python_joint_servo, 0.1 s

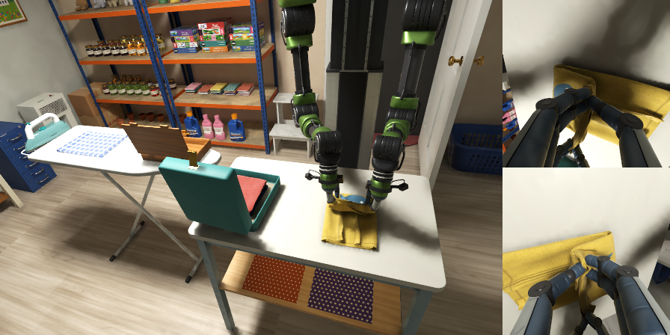R joints -24 14 93 -4 -85 -153, 507 -4 84, -31 12 -94, -95 -1 31, 0, tips 0 -10 145, 12 6 147, -12 5 147. L joints -10 10 99 -2 -87 -162, 514 128 84, -30 -12 -94, 94 11 -32, 0, tips 0 8 145, 12 -3 146, -12 -4 147. Torso joints 665. Base. Camera 1358 75 846, -74 -34 -58, -34 93 -12
right.servo_j([-0.419, 0.246, 1.625, -0.068, -1.475, -2.678])
right.gripper.move(0.000)
right.move_thumb(0.000, -0.010, 0.145)
right.move_index(0.012, 0.006, 0.147)
right.move_middle(-0.012, 0.005, 0.147)
left.servo_j([-0.169, 0.175, 1.723, -0.042, -1.516, -2.821])
left.gripper.move(0.000)
left.move_thumb(0.000, 0.008, 0.145)
left.move_index(0.012, -0.003, 0.146)
left.move_middle(-0.012, -0.004, 0.147)
torso.move(0.665)
base.move(0.000, 0.000, 0.000)

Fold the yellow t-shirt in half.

right.servo_j([-0.414, 0.257, 1.608, -0.067, -1.470, -2.682])
right.move_thumb(0.000, 0.000, 0.142)
right.move_index(0.012, -0.002, 0.143)
right.move_middle(-0.012, -0.004, 0.144)
left.servo_j([-0.168, 0.188, 1.705, -0.042, -1.510, -2.822])
left.move_thumb(0.000, -0.010, 0.136)
left.move_index(0.012, 0.010, 0.139)
left.move_middle(-0.012, 0.012, 0.139)
